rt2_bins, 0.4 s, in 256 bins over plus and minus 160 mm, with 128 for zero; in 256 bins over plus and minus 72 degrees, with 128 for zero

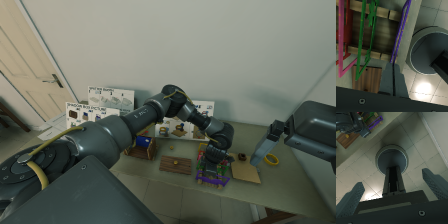R 309 -74 567, 0 0 -100, 0 -100 0, 110. L 471 55 124, 0 0 -100, -93 -36 0, 1. Base. Head 36 40. Camera 119 49 777, 62 44 -65, 58 -81 0

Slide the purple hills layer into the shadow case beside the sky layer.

0 128 128 128 128 128 128 0 128 128 174 128 128 128 254 128 128 128 128 128
